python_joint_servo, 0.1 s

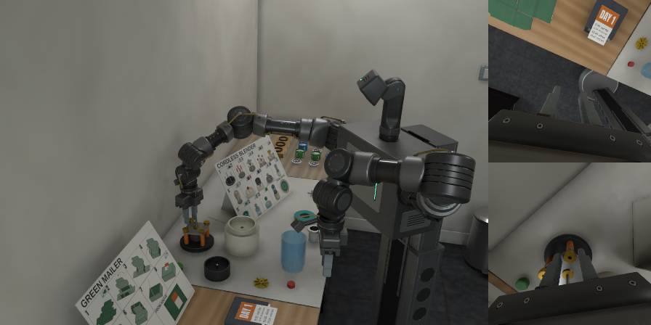R joints 99 34 -127 64 -64 20 1, 620 -421 94, 0 0 -100, -86 -52 0, 32. L joints 139 42 -123 121 -74 30 -43, 441 311 326, 0 0 -100, -44 -90 0, 35. Torso joints 743. Base. Camera 1005 1190 1092, -32 -85 -42, -93 36 0
right.servo_j([1.727, 0.599, -2.217, 1.116, -1.117, 0.355, 0.014])
right.gripper.move(0.032)
left.servo_j([2.420, 0.731, -2.154, 2.107, -1.293, 0.531, -0.758])
left.gripper.move(0.035)
torso.move(0.743)
base.move(0.000, 0.000, 0.000)

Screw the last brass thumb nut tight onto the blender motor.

right.servo_j([1.724, 0.601, -2.202, 1.110, -1.131, 0.349, -0.258])
right.gripper.move(0.000)
left.servo_j([2.422, 0.730, -2.153, 2.105, -1.295, 0.535, -0.759])
torso.move(0.741)
